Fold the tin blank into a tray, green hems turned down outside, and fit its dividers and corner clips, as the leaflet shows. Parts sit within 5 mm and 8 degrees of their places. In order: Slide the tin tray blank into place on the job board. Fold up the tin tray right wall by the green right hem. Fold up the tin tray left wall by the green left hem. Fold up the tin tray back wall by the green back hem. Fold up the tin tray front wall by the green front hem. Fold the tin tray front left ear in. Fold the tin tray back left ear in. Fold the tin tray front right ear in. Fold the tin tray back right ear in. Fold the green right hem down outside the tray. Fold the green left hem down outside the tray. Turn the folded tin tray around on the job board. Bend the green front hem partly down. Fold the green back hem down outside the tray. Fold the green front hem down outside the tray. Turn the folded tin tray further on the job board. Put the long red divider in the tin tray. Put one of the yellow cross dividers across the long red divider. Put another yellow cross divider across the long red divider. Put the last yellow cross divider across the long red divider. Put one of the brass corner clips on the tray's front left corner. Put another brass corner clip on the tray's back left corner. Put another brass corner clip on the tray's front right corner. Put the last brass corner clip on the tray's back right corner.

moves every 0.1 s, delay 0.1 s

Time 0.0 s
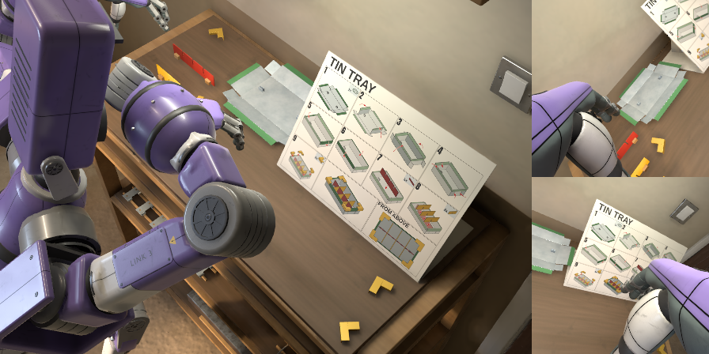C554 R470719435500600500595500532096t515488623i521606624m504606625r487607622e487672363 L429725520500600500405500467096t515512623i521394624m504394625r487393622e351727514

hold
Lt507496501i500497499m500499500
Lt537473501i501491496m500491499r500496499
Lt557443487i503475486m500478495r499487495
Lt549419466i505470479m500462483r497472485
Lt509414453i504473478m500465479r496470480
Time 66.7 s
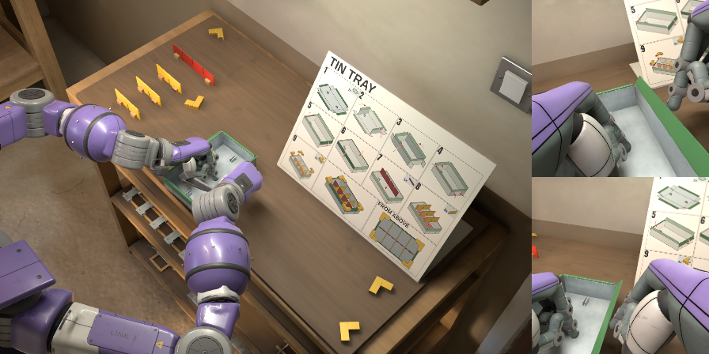C554 R479780454474586545574488566000t521544580i518547624m506544574r490540566e473743341 L467788468542590487436519426000t521456580i518454624m506456574r490460566e367762494

R495511507
R494506508
R500503502 Li498495502
R511499492i500499500
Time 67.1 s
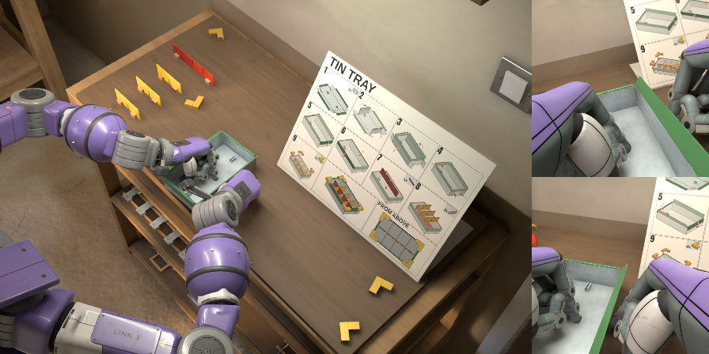C554 R478786456474586545574488566000t521544580i517547624m506544574r490540566e473747343 L467788468542590487436519426000t521456580i518455624m506456574r490460566e367762494

R516497487i500501500e499490487
R512499492
Li498494502
Ri500502501
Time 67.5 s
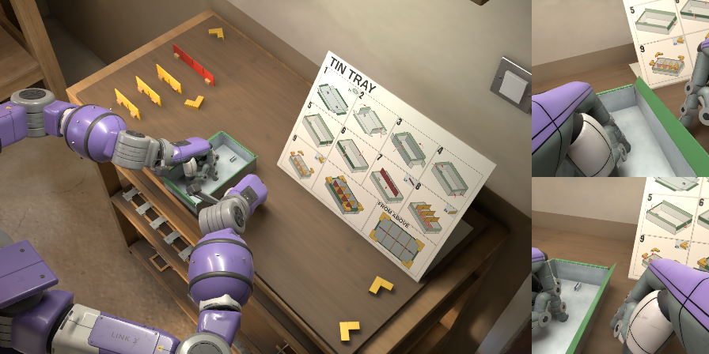C554 R482785452474586545574488566000t521544580i518546624m506544574r490540566e472744339 L467788468542590487436519426000t521456580i518454624m506456574r490460566e367762494

R501501501i500502501
R501493501 Li498493502
R501472502 Li498492502
R495461508
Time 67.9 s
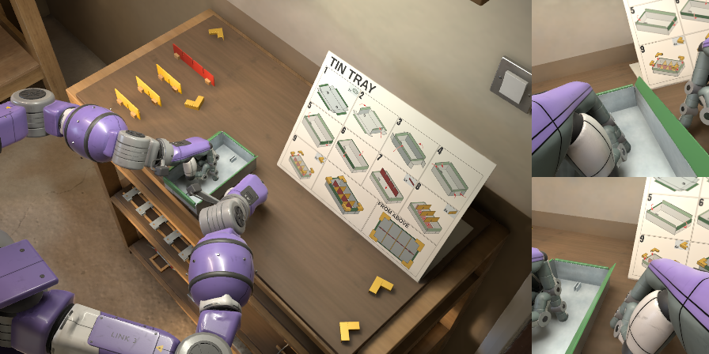C554 R482783452474586545574488566000t521544580i518548625m506544574r490540566e472744339 L467788468542590487436519426000t521456580i518454624m506456574r490460566e367762494

R482473520
R478491525
R488501516
R500506504
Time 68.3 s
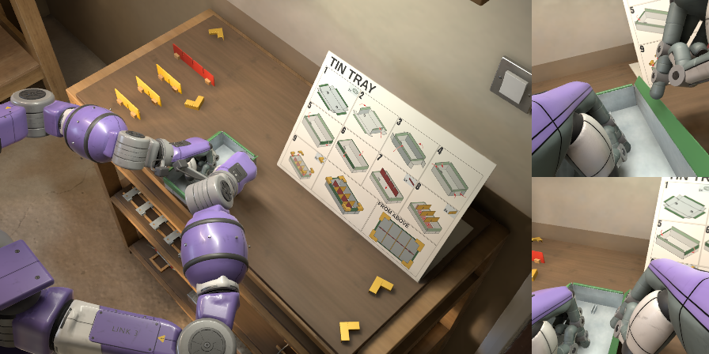C554 R475772459474586544574488566000t521544580i518548625m506544574r490540566e474741346 L467788468542590487436519426000t521456580i518454624m506456574r490460566e367762494

R505509498
R509510494 Li498491503
R514511489
R516513487
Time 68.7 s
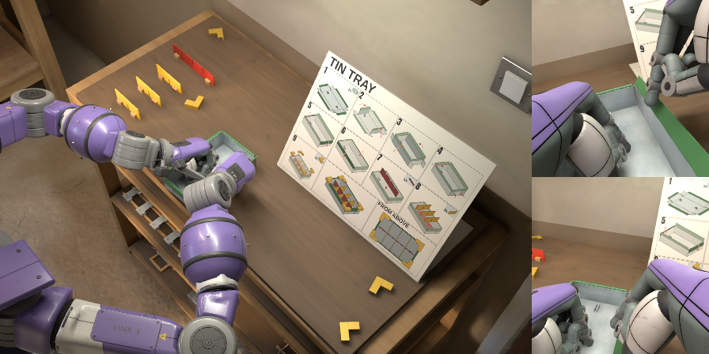C554 R476774458474586545574488566000t521544580i518548625m506544574r490540566e474742345 L467788468542590487436519426000t521456580i518454624m506456574r490460566e367762494

R514516489 Li498491502
R515522489i499500500e498500490
R516529488497502500500i498500500 Li498491502
R515526489
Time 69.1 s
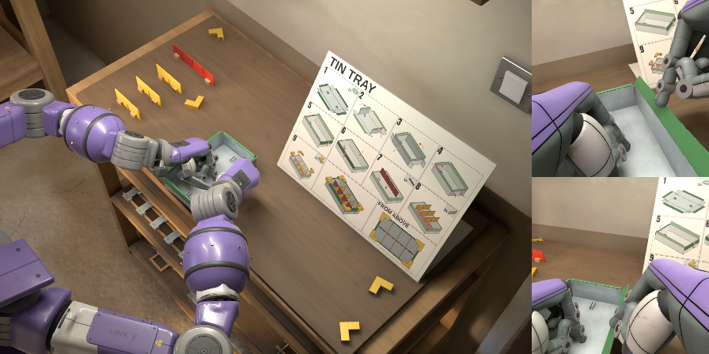C554 R478776456473584547573486567000t521544580i519547625m506544574r490540566e473742341 L467788467542590487436519426000t521456580i517452624m506456574r490460566e367762494

R510508494
R498484506 Li497491502
R492476511 Li498491502
R493488510
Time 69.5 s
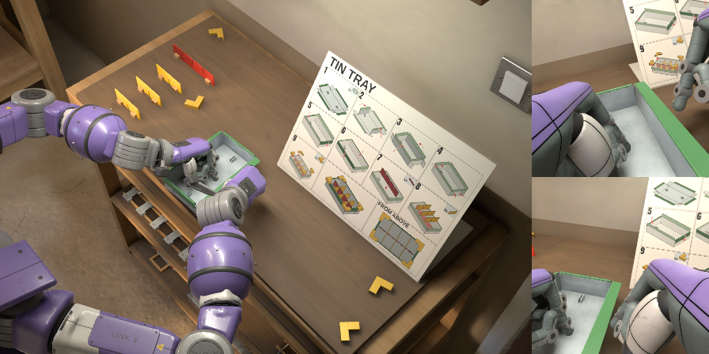C554 R481776454474585545574488566000t521544580i517548625m506544574r490540566e473742340 L467788468542590487436519426000t521456580i517454624m506456574r490460566e367762494

R498507505
R503522499
R508528495 Li497490502
R508526496
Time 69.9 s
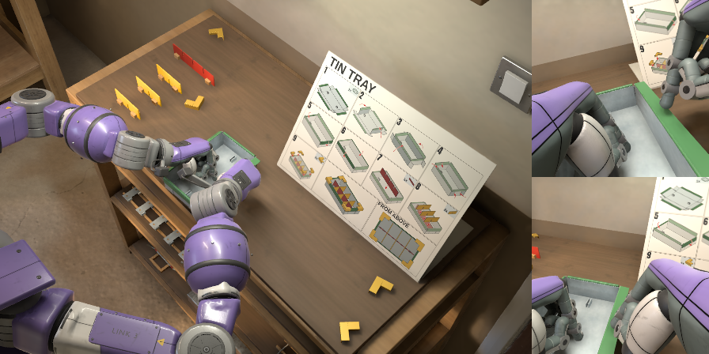C554 R479777455474586545574488566000t521544580i517548625m506544574r490540566e474742342 L467788468542590487436519426000t521456580i517454624m506456574r490460566e367762494

R502530499 Li497489502
R494528505 Li497488502
R494516510i499503501
R500503503i500501500
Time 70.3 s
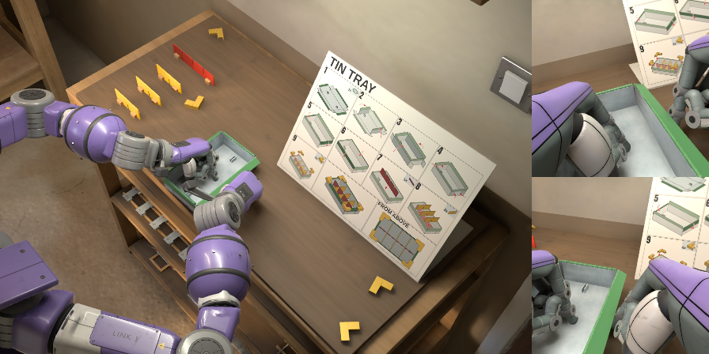C554 R479785455474586545574488566000t521544580i517547624m506544574r490540566e473746342 L467788468542590487436519426000t521456580i517453624m506456574r490460566e367762494

R509498493 Li497487503
R515497489 Li497486503
R511498493i500499500
Ri500500501
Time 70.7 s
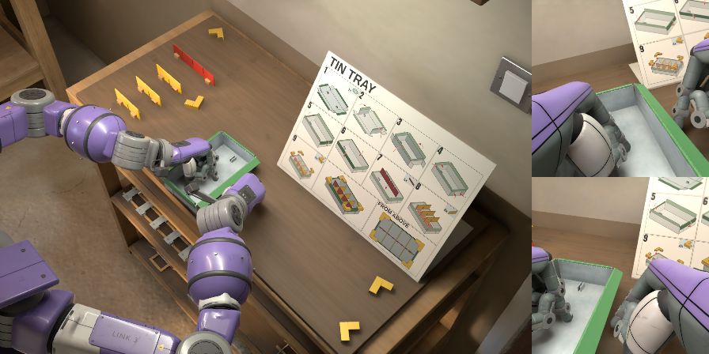C554 R481785453474586545574488566000t521544580i517548624m506544574r490540566e472745340 L467788468542590487436519426000t521456580i517453624m506456574r490460566e367762494

Ri500499500 Li497486503
hold
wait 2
R503503502
R504504503
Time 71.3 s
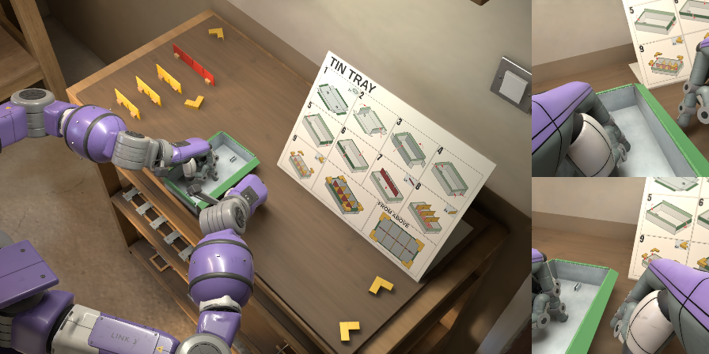C554 R482785452474586545574488566000t521544580i517547624m506544574r490540566e472745339 L467788467542590487436519426000t521456580i517453624m506456574r490460566e367762494

hold
R503502501
hold
hold
